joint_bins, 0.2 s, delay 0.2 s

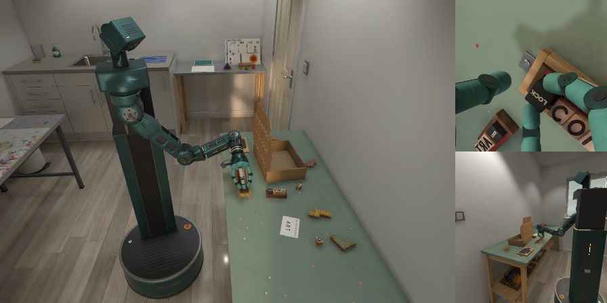R joints -86 32 77 -73 -103 -95, 290 450 56, 51 2 -86, -82 32 -48, 33, tips 0 -30 152, 19 11 156, -19 11 156. Torso joints 605. Base. Camera 1223 48 929, -79 27 -55, 33 94 -1

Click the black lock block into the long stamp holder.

129 136 113 129 126 121 32 128 128 128 128 128 128 128 128 128 128 128 128 128
